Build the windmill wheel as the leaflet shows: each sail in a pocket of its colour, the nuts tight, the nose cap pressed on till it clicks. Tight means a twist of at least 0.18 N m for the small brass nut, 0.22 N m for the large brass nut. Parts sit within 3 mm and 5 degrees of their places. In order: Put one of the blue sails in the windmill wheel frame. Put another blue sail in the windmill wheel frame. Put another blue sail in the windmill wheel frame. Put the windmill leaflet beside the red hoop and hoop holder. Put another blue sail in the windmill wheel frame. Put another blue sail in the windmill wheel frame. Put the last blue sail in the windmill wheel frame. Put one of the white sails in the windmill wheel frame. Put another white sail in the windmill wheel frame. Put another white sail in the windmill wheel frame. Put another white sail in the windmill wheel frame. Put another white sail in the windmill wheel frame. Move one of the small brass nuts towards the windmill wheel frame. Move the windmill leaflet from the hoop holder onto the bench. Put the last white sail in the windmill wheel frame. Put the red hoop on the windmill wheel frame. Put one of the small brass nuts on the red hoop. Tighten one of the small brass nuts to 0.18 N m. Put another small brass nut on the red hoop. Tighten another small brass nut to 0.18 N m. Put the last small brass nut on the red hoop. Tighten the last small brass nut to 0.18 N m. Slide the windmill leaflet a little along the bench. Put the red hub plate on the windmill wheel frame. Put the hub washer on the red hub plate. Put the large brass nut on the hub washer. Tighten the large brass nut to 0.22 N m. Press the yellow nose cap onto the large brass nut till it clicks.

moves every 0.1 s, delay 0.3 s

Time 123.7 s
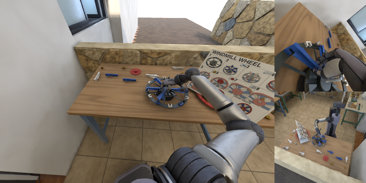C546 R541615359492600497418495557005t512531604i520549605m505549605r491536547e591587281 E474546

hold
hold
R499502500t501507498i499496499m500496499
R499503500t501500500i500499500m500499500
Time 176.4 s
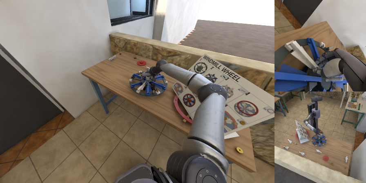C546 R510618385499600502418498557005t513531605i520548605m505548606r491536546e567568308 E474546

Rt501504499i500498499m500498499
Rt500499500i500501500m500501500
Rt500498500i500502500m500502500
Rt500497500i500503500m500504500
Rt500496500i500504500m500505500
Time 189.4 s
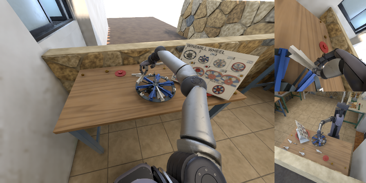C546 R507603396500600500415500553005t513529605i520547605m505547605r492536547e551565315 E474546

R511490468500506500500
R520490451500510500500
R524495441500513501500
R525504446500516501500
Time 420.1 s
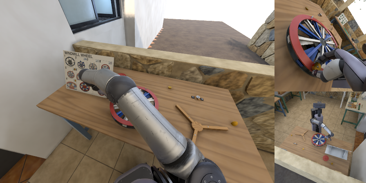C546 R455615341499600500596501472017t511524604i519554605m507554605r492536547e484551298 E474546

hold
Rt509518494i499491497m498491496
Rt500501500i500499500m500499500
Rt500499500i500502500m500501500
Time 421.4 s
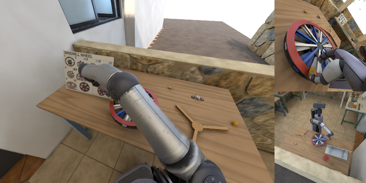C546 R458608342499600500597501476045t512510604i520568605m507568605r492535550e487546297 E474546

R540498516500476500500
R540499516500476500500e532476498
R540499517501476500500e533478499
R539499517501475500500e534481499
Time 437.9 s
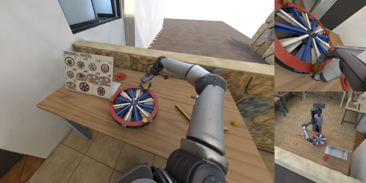C546 R510614367501600500407501463031t513517605i519562605m506561605r492534555e558559311 E474546

hold
hold
hold
R500499499501500499500
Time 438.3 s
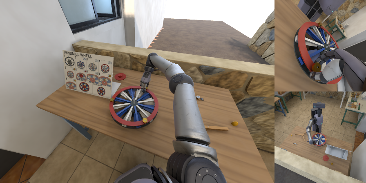C546 R510614367499600500455499410031t513517605i519562605m506561605r492534555e536565319 E474546

hold
hold
hold
Rt500503500i501497500m500497500
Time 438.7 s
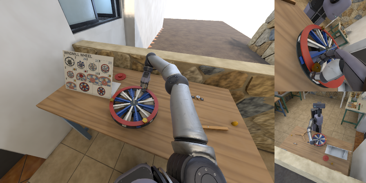C546 R510614367500600500458500409031t513517605i519562605m506561605r492534555e536565319 E474546

Rt500506500i501495500m500495500
Ri500495500m500495500
Rt499505500i500494500m500495500
Rt499500500i500494500m500495500
Ri500494500m500495500
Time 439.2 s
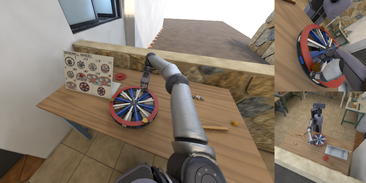C546 R510614367500600500458500409024t513521605i520558606m505558605r492534555e536565319 E474546

Rt500506498i499498499m500498499
R500499500500503500500t501514496i499496498m500497498r500500498
R500499500500522500500t502520494i499494497m499494497
R500499499500543500500i499492497r500500497
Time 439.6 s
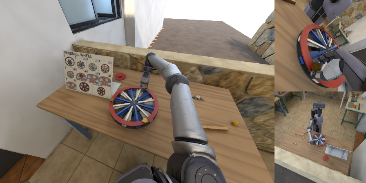C546 R510614367500600500458500409021t512520605i520553606m506554606r492534555e536565319 E474546

R500498498500560500500i498491497m499492497
R500498498500567500500r500500498
R499498499500570500500r500500498e567487468
R499498499500570501500t504516495r500500498
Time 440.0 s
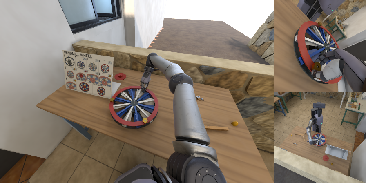C546 R510614367501600500442501419017t512524604i521555605m505554605r492534553e542563318 E474546

R499498499501570501500
R499498499501570501500r500500498
R499498499501569501500
R498499499501567501500
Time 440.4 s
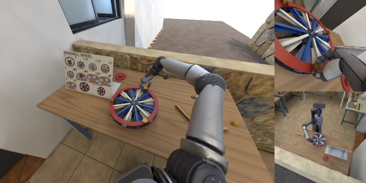C546 R510615367502600499400502492017t512524604i520555605m504554605r492534550e567557306 E474546

R498499499501562501500i499490497r500501498
R499498499501558501500
R500498499501555501500e404425484
R501498499501555500500e385441484
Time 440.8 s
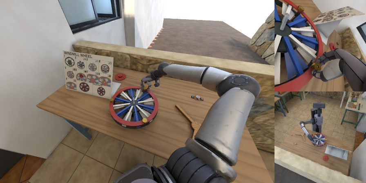C546 R509615367501600499423502564017t512524604i519554605m504553605r492534549e567543298 E474546

R501498499501556500500r499501499
R501498500501560499500
R500498500501565499500
R500498500501568499500
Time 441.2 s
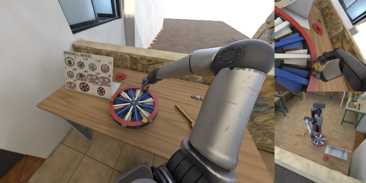C546 R510615367499600499476501597017t512524604i520554605m504553605r492535547e535521292 E474546

R499498500501569499500e447521503
R499498500500570499500
R499499500500570500500
R499499499500570500500e481535526
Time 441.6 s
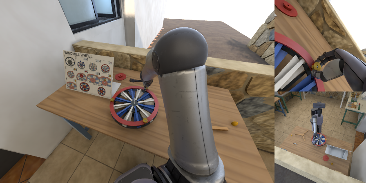C546 R511615368499600500547501588017t513523604i520554605m504552605r491536546e507524290 E474546

R499499499500570500500i498493498m501496498
R500499499500570500500
R500499499499569500500
R500499499499569500500
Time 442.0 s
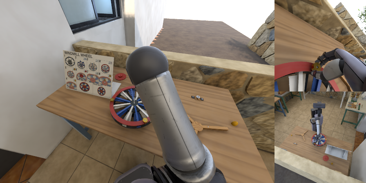C546 R511615368499600501596501528017t512523604i520553605m504552605r491536546e499534297 E474546

R500499499499568500500
R500499499499552500500
R501498499499530500500
Rt505517495i499491497m500493497
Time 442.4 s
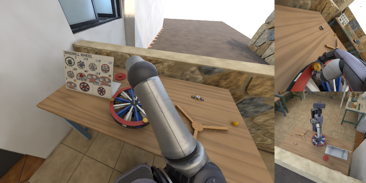C546 R511614367499600501592501460017t511523604i519554605m505553605r491536546e500545305 E474546

hold
hold
Rt504515496i499493498m499494498
R501499499500500500500t502506499i499497499m500498499
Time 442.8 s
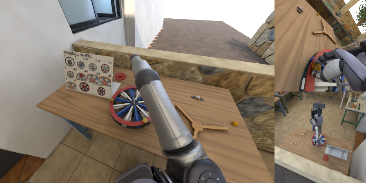C546 R510614367500600501565501424017t511523604i519554605m505553605r491536546e505555312 E474546

Rt500499500i500501500m500501500
R500499499500496500500t500498500i500502500m501502500
R500499499500478500500t500497500i500503500m500503500
R500499499500456500500t501497500i500504500m500504500
R500498499500440500500t501496500i500505500m500506500r500499503
R499497499500432500500t501498500m500505500r500499504
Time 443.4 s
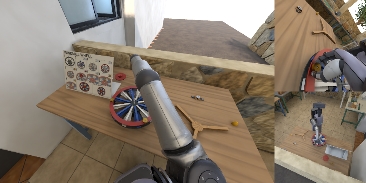C546 R511615367500600501566500425022t511521605i520555605m506555605r491536546e504554311 E474546

R500498499500430500500t501499500m500503500r500500505e490453462
R500498499500430499500r501499505
R500499498500430499500r501499504
R499499498500430499500r500499504
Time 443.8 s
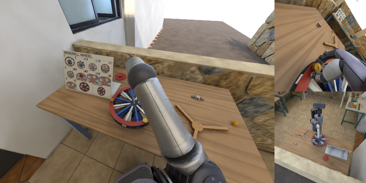C546 R511614368499600501598501480030t512518604i520560605m506561605r491535549e498540300 E474546

R498499498500430500500e526466478
R498499499500430500500r500500501
R498499499500430501500
R498499499500431501500
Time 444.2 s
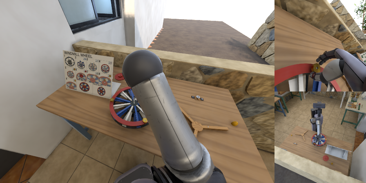C546 R511615368500600500588500548031t512517604i520561605m506561605r492534554e499530292 E474546

R498499499500435501500
R498500499500440501500e607506514
R499500499500443501500e621527516
R499499500501444501500e622550515
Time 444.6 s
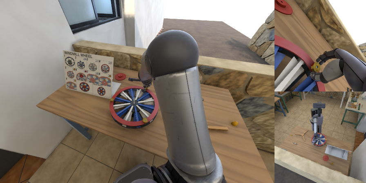C546 R511614368500600499518501598031t512517604i520561605m506561605r492534555e520520290 E474546

R499499500501443501500
R499499500501439500500
R501498500500435500500
R503498500500432501500
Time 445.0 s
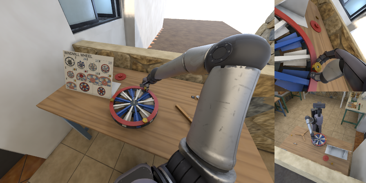C546 R510615367500600499454501589031t512517604i520561605m506561605r492534555e558533296 E474546

R503498499500431502500
R501498498500430502500
R499499498500429502500
R497499499500429501500
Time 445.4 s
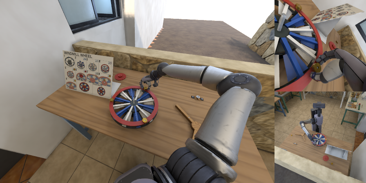C546 R510615367502600499407502536031t512517604i520561605m506561605r492534555e570556303 E474546

R497499499500429501500
R498499498500430501500
R498499497500433500500
R498499497500452500500
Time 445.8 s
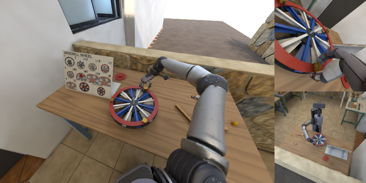C546 R511614367501600500405501468031t512517604i520561605m506561605r492534555e559559311 E474546

hold
R500498499500490499500
R501499499
hold
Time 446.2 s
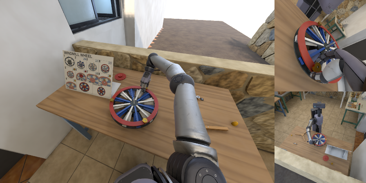C546 R510615367500600500452500412031t512517604i520561605m506561605r492534555e538565319 E474546

hold
Rt500505500i500496500m500495500
hold
Rt500505500i500496500m500495500
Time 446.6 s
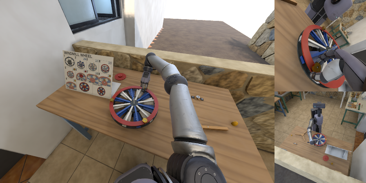C546 R510615367500600500460500408031t512517604i520561605m506561605r492534555e535566319 E474546

Rt500505500i500495500m500495500
Rt500499500m500495500
Rt500499500i500495500m499500500
Rt501511497i500496499m500496498
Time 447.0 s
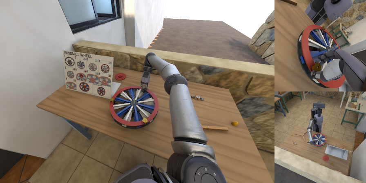C546 R510615367500600500460500408022t512522605i520557605m506557605r492534555e535566319 E474546

R500499499500504500500t502522493i499492497m499492496r500500497
R500499499500522500500t503526491i498491496m500489495
R500499499500543500500t502519493i498492497m500491496
R499499499500560500500t502519494m500490497r500500498
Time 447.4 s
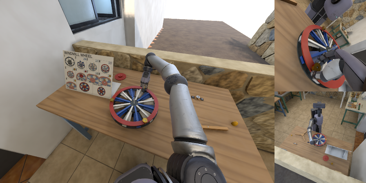C546 R510614367500600500460500408019t513523604i520554605m505555605r492534555e535566319 E474546

R499499499500568500500t502520493i499490497m499489496r500500498e571485473
R499499499500570500500t502522491i499488496m499487495r500500498
R499499499500571501500t502525490i498487496m499486494r500500498
R499499499501570501500t502526490r500500498
